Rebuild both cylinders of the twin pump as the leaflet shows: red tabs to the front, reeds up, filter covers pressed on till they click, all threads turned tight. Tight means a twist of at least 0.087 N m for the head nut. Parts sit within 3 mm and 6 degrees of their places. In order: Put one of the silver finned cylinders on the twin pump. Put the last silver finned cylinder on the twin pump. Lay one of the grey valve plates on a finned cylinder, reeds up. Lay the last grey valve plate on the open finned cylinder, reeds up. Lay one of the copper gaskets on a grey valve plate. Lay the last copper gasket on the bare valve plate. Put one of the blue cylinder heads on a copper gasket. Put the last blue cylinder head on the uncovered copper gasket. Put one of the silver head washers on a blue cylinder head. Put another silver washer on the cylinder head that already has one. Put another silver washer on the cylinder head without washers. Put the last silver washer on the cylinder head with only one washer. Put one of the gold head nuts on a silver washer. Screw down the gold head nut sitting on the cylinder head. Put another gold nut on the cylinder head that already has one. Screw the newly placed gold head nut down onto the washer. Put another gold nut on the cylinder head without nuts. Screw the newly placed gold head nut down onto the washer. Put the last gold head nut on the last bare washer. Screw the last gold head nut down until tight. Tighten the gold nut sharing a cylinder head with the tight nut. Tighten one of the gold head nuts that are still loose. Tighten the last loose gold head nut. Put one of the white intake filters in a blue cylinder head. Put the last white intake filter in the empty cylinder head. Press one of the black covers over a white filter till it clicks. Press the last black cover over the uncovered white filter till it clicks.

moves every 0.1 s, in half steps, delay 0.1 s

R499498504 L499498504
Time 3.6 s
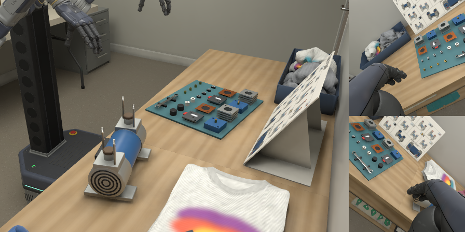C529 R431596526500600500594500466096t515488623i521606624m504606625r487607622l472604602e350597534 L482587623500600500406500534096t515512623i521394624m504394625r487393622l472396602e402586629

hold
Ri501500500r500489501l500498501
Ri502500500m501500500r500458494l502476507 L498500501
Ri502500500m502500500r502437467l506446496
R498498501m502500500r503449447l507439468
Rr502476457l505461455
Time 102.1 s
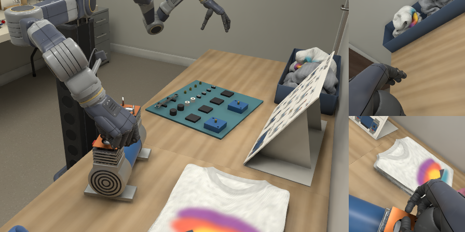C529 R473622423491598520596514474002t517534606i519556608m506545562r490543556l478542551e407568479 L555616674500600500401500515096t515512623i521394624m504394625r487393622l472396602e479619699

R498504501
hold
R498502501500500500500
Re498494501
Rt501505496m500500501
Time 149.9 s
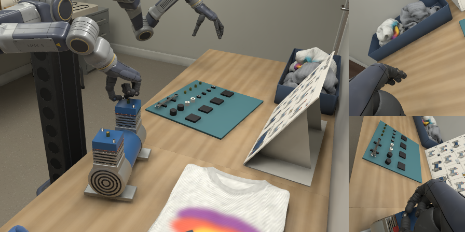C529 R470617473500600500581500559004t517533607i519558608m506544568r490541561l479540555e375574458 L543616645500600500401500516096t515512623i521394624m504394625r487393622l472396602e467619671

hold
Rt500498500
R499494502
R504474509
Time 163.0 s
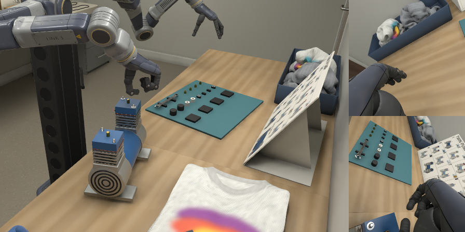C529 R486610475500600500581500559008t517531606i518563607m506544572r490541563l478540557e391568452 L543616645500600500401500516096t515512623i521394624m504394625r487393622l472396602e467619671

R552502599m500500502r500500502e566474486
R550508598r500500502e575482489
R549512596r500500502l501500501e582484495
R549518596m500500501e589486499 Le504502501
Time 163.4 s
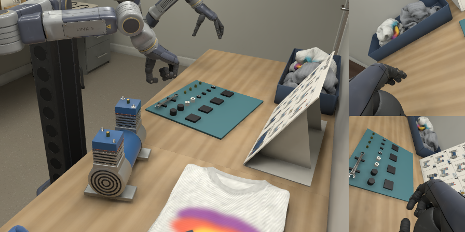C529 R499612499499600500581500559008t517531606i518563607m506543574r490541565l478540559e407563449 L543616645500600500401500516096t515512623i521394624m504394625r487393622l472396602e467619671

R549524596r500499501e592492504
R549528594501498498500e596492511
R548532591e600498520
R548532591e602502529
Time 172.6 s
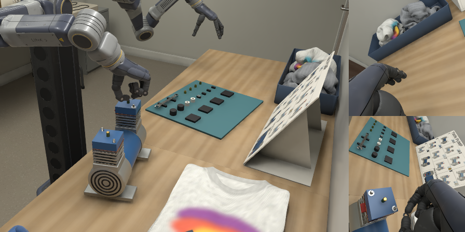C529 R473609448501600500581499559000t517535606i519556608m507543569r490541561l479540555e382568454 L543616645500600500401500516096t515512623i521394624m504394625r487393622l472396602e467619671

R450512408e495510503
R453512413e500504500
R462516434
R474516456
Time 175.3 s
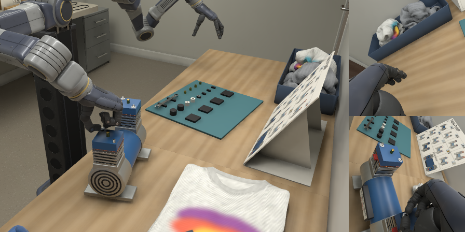C529 R463617430500600500581500559000t518534607i519555608m507543569r490541561l479540555e382572455 L543616645500600500401500516096t515512623i521394624m504394625r487393622l472396602e468620671

hold
hold
Rt500502499i500499500
Rt500501500
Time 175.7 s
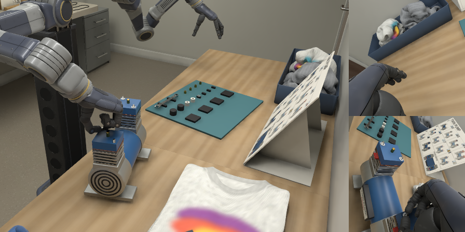C529 R463617430500600500581500559000t518535606i519555608m507543569r490541561l479540555e382572455 L543616645500600500401500516096t515512623i521394624m504394625r487393622l472396602e468620671

Rt500499500i500501500
Rt500497500i500502500
Rt500496500i499504500
Rt500495501i499505500
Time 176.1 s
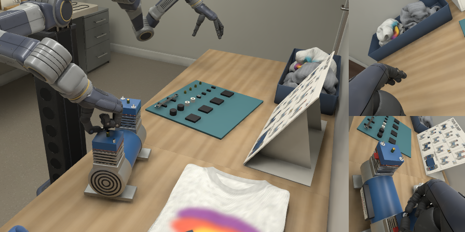C529 R463617430500600500581500559003t518532606i519557607m507543569r490541561l479540555e382572455 L543616645500600500401500516096t515512623i521394624m504394625r487393622l472396602e468620671

hold
Rt500498500
R501496502
R507480514t500499500
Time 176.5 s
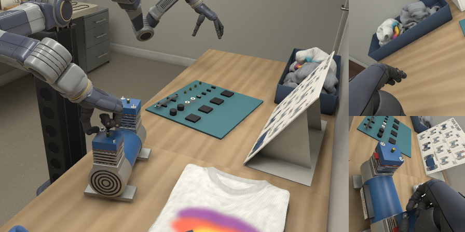C529 R463617430500600500581500559008t518529606i518561608m507543569r490541561l479540555e382572455 L543616645500600500401500516096t515512623i521394624m504394625r487393622l472396602e468620671

R514462533t500501500i500502500m500500502r500500502l500500501
R526456559t500502500l500500502e498476499
R539462581m500500502l500499504e498474499
R546468593m500500503r500500502l500499502e505480497
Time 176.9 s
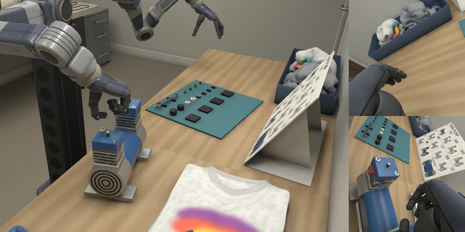C529 R470608444500600500581500559007t518531606i518563608m507543571r490541563l479539558e381568455 L543616645500600500401500516096t515512623i521394624m504394625r487393622l472396602e467619671

R545474595m500500503r500500502l500500502e512486495
R546482593r500500502e516484494
R547492595r500500502e527488491
R547502597m500500501e532488490
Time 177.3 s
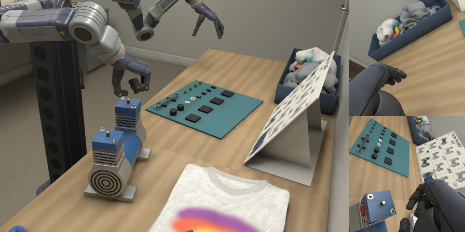C529 R480605462500600500581501559007t518531606i518563608m507543573r490541565l478539559e385564453 L543616645500600500401500516096t515512623i521394624m504394625r487393622l472396602e468620671

R545510595r500499501l501500501e536490489
R544520592e549498488
R544528590e555500488
R544534590e561494489 Le502500501
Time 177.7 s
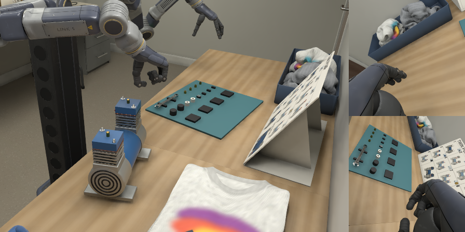C529 R490610483499600500581501559007t518531606i518563608m507543574r490540566l479539560e396563451 L543616645500600500401500516096t515512623i521394624m504394625r487393622l472396602e467619671

R544536590e569494491
R542536590e574494495
R543534588e581494499
R543536588e588494505
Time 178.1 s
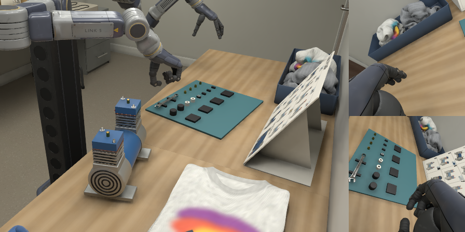C529 R500618502499600500581501559007t518531606i518563608m507543574r490540566l479539560e412561449 L543616645500600500401500516096t515512623i521394624m504394625r487393622l472396602e467619671

R544536590e598492514
R544536590e600496520
R543534588e597500526
R543536588501498498500e596508534
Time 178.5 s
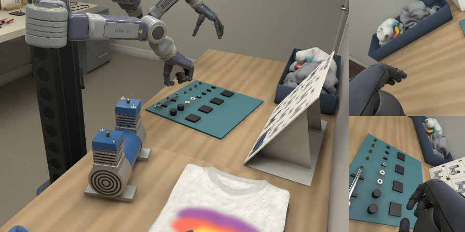C529 R510626522499600500580501559007t518531606i518563608m507543574r490540566l479539560e434560454 L543616645500600500401500516096t515512623i521394624m504394625r487393622l472396602e468620671

R543536586
R543536586
R543536588
R543536588e584524564
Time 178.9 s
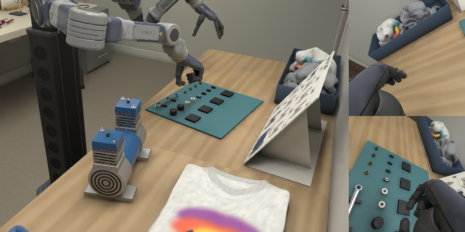C529 R520634542499600500580500560007t518531606i518563608m507543574r490540566l479539560e454565464 L543616645500600500401500516096t515512623i521394624m504394625r487393622l472396602e468620671

R543536588e577522570 Le501498498
R543536586e568530572
R540536581e558534571
R530534560e542524559
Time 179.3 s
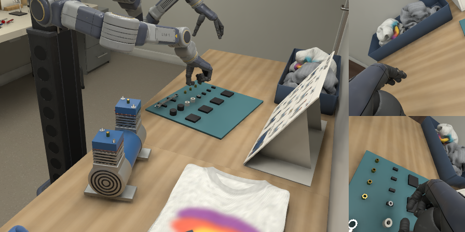C529 R530642561499600500580501560007t518531606i518563608m507543574r490540566l479539560e470570480 L543616645500600500401500516096t515512623i521394624m504394625r487393622l472396602e467619671

R517530536e523524537
R509516515e510512517
Re503504505
hold
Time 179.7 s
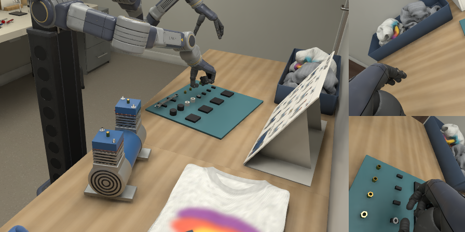C529 R533647566500600500580500560007t518531606i518563608m507543574r490540566l479539560e473573485 L543616645500600500401500516096t515512623i521394624m504394625r487393622l472396602e468620671

hold
hold
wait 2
R497500497
hold
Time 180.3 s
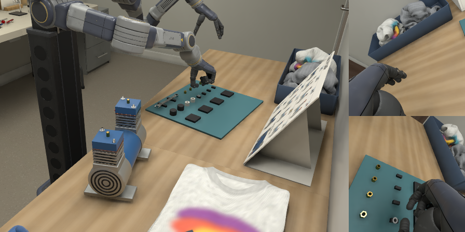C529 R533647566500600500580500560007t518531606i518563608m507543574r490540566l479539560e473573485 L543616645500600500401500516096t515512623i521394624m504394625r487393622l472396602e468620671

hold
hold
R498520499
R496542499
R496548499
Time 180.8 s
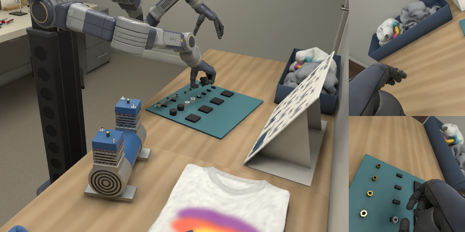C529 R533650566500600500580500560007t518531606i518563608m507543574r490540566l479539560e473576486 L543616645500600500401500516096t515512623i521394624m504394625r487393622l472396602e468620671

R496540499
R498522499
R498506499
hold
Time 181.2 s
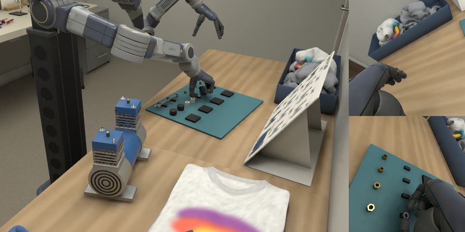C529 R532657566500600500580500560007t518531606i518563608m507543574r490540566l479539560e473580487 L543616645500600500401500516096t515512623i521394624m504394625r487393622l472396602e468620671

hold
Rt499505500i500495500
hold
hold
Rt500502500i500495500
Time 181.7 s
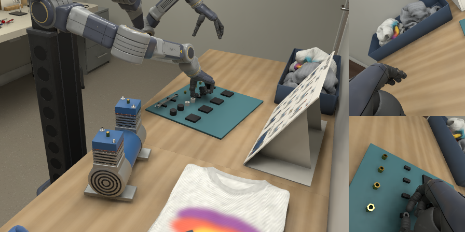C529 R532657566500600500580500560001t517535607i518558608m507543574r490540566l479539560e473580486 L543616645500600500401500516096t515512623i521394624m504394625r487393622l472396602e468620671

Rt500497500
Ri500498500
Rt500501499i500499499m500500499r500500499l500500499
Rt501503499i501498499m500500497r500500498l500500497
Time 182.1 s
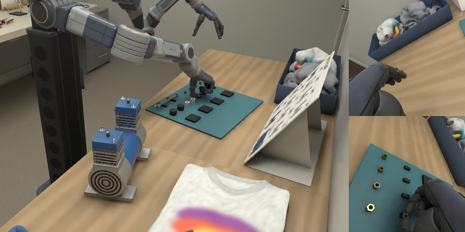C529 R533657566500600500580500560001t517533606i519556608m507543574r490540566l479539560e473580486 L543616645500600500401500516096t515512623i521394624m504394625r487393622l472396602e468620671

R496500499r500500497
Ri500498499m500500497r500500497l500500497
Rt500502499m500500497l500501498
Rr500501498
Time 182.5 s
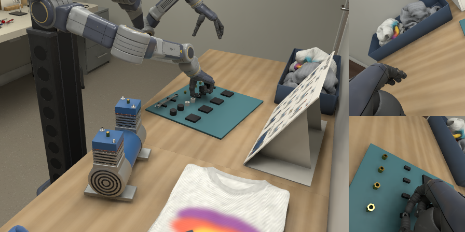C529 R532657566500600500580500560000t518534606i519555608m507543570r490540562l479540556e473580486 L543616645500600500401500516096t515512623i521394624m504394625r487393622l472396602e468620671

hold
R498494499
R498486499
R498476499e502480499
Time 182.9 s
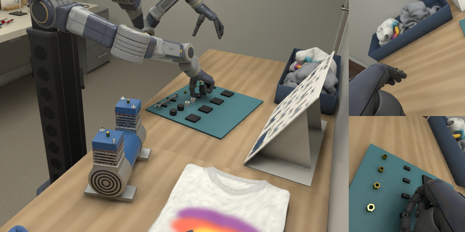C529 R532656566500600500580500560000t518534606i519555608m507543569r490541561l479540556e473579486 L543616645500600500401500516096t515512623i521394624m504394625r487393622l472396602e468620671

R498466499
R498468499
hold
hold
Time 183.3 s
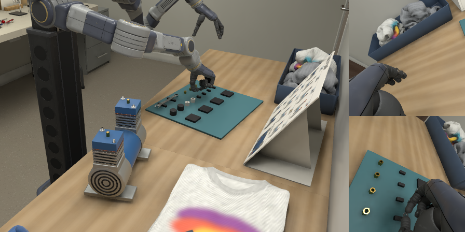C529 R533651566500600500580500560000t518535606i519555608m507543569r490541561l479540556e473576485 L543616645500600500401500516096t515512623i521394624m504394625r487393622l472396602e468620671

hold
R487484478
R477470453
R468464425e458470439
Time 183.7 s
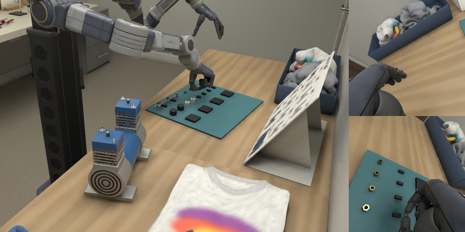C529 R531647561500600500580500560000t518535606i519555608m507543569r490541561l479540556e470574481 L543616645500600500401500516096t515512623i521394624m504394625r487393622l472396602e468620671

R462464411e446466432
R459462404500500500500e431468426
R457462404e425472430
R459464404e419472439
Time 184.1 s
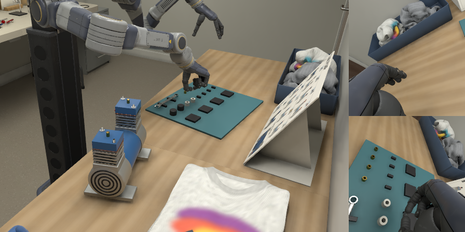C529 R521638538501600500580499560000t518535606i519555608m507543569r490541561l479540556e455567465 L543616645500600500401500516096t515512623i521394624m504394625r487393622l472396602e468620671

R459464406e417478447
R459462404e410482451
R459462404e409488459
R459464404e411494468
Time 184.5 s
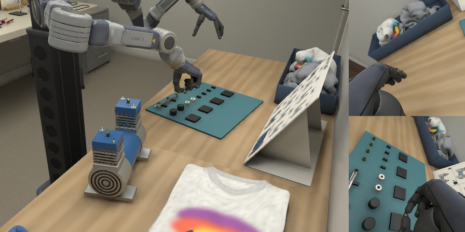C529 R513630517501600500580499560000t518535606i519555608m507543569r490541561l479540556e435562454 L543616645500600500401500516096t515512623i521394624m504394625r487393622l472396602e468620671

R459464406e410498474
R459464404e410504480
R459464404e416506488
R459464404499502502500e423506494
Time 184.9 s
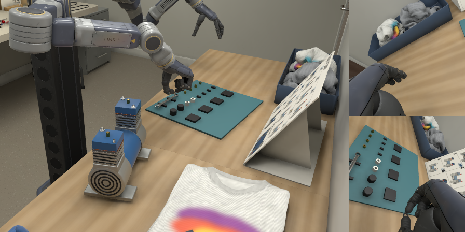C529 R505623499501600500580499560000t518535606i519555608m507543569r490541561l479540556e415563450 L543616645500600500401500516096t515512623i521394624m504394625r487393622l472396602e467619671

R461462407e432508498
R461462407e437502502
R461464405e445500504
R461464405e455502505
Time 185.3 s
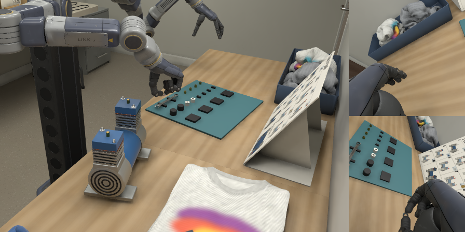C529 R496615478501600500581500559000t518535606i519555608m507543569r490541561l479540556e400564450 L543616645500600500401500515096t515512623i521394624m504394625r487393622l472396602e468620672

R459468404e465500505
R459474404e472500505
R460478402e478500505
R458484402e482506504
